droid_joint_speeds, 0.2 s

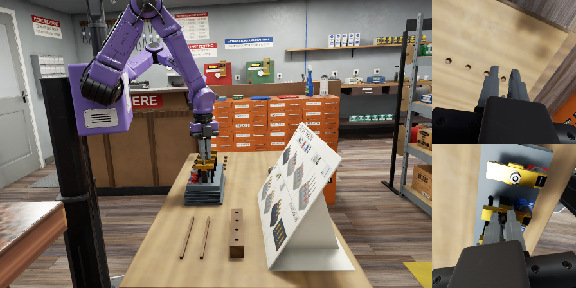R joints 152 6 6 129 -11 -28 109, 391 -226 161, 0 0 -100, -99 -12 0, 10. L joints 130 43 43 119 -51 -74 -104, 434 183 196, 0 0 -100, 7 100 0, 17. Torso joints 827. Base. Camera 231 -1293 474, 18 95 -25, 98 -20 -5

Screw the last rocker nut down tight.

[0.01, -0.20, -0.05, -0.02, 0.46, 0.01, 0.52, 1.00, 0.00, 0.00, 0.00, 0.00, 0.00, 0.00, -0.01, 0.82, 0.000, 0.000, 0.000, 0.00]
